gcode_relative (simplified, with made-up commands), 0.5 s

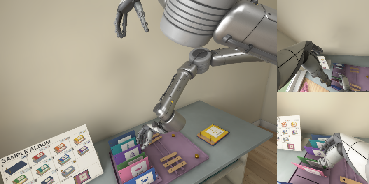R 712 172 170, 39 50 -77, 78 -63 0, 27, tips 15 29 134, 25 72 135, 7 72 135, -11 73 132. L 691 77 706, 0 0 -100, -100 0 0, 104, tips 9 10 133, 25 -112 135, 6 -113 135, -11 -113 131. Base. Camera 379 609 690, 51 -77 -38, -86 -48 -18

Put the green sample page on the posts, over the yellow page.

T1 G91 G1 X1.6 Y2.2 Z-9.5 A0.1 B-0.2 C0.4 S27.4
T2 G91 G1 X-0.1 Y0.1 Z0.1
